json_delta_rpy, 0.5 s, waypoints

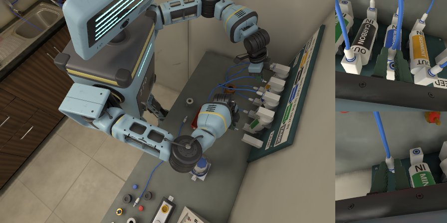R 537 -71 130, 41 -12 -91, 28 96 0, 13. L 613 146 262, 40 -11 -91, 27 96 0, 13. Base. Camera 374 -414 935, -21 40 -89, 96 25 -12

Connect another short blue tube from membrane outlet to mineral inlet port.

{"right": {"position": {"x": 2.5, "y": -1.5, "z": -4.2}, "rotation": {"roll": 0.1, "pitch": -0.1, "yaw": 0.0}, "grip": 0.00}, "left": {"position": {"x": 3.2, "y": 2.1, "z": -0.6}, "rotation": {"roll": 0.2, "pitch": 0.0, "yaw": 0.0}, "grip": 0.00}, "base": {"forward": -0.2, "left": 0.0, "turn_left": 0.0}}
